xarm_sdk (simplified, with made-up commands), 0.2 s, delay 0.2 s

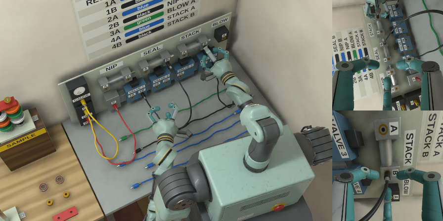R 704 -145 216, 98 17 -2, 11 -56 82, 43, tips 0 -29 133, 25 15 132, -26 15 132. L 470 118 250, 93 -30 -21, -29 -26 -92, 41, tips 0 29 133, 24 -14 133, -24 -15 132. Base. Camera -395 384 1761, 49 -15 -86, -31 -95 -1
right.set_servo_cartesian([704.0, -145.0, 216.0, 91.3, -34.7, 99.1])
right.set_gripper_position(255)
right.move_thumb(0.0, -29.3, 132.7)
right.move_index(25.2, 14.8, 132.1)
right.move_middle(-25.5, 14.7, 132.4)
left.set_servo_cartesian([469.9, 118.3, 249.8, -102.9, -19.4, -103.5])
left.set_gripper_position(243)
left.move_thumb(0.0, 28.6, 132.8)
left.move_index(24.3, -14.0, 132.7)
left.move_middle(-24.3, -14.6, 132.2)
base.move(0.0, 0.0, 0.0)

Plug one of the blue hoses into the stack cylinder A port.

right.set_servo_cartesian([697.4, -145.9, 215.5, 91.3, -34.7, 99.2])
right.set_gripper_position(248)
right.move_thumb(0.0, -29.1, 132.7)
right.move_index(25.1, 14.8, 132.2)
right.move_middle(-24.5, 14.7, 132.4)
left.set_servo_cartesian([470.3, 118.3, 249.7, -102.9, -19.4, -103.5])
left.set_gripper_position(247)
left.move_index(24.6, -14.1, 132.9)
left.move_middle(-25.1, -15.2, 131.9)
